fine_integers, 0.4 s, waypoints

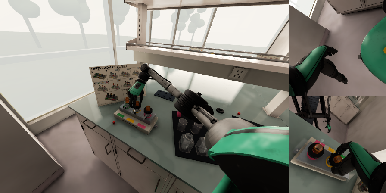R 554 -282 966, 0 1 -100, -39 92 1, 54, tips 15 12 124, 24 81 126, 6 81 126, -10 40 66, -22 39 59. L 131 313 418, -13 16 -98, -99 7 14, 96, tips 15 12 123, 21 -106 124, 4 -106 125, -13 -107 122, -28 -104 102. Base. Head -32 28. Camera 123 -47 1342, 70 -47 -54, -53 -85 5
55400,-28203,96588,-6277,30728,118,5365,1494,1241,12436,2400,8116,12568,646,8097,12561,-951,4001,6550,-2159,3913,5925,13123,31263,41836,-21139,22843,3269,9600,1505,1203,12307,2108,-10570,12422,399,-10624,12529,-1253,-10689,12155,-2814,-10439,10221,0,0,0,-5578,4898

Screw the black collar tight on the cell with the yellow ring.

55308,-28291,96642,-6437,30777,57,5386,1481,1263,12436,2400,8040,12569,648,8095,12562,-951,4001,6614,-2146,3912,5930,13111,31232,41869,-21134,22833,3264,9600,1501,1201,12308,2111,-10566,12423,400,-10620,12530,-1255,-10689,12155,-2816,-10437,10223,-8,16,2,-5578,4897
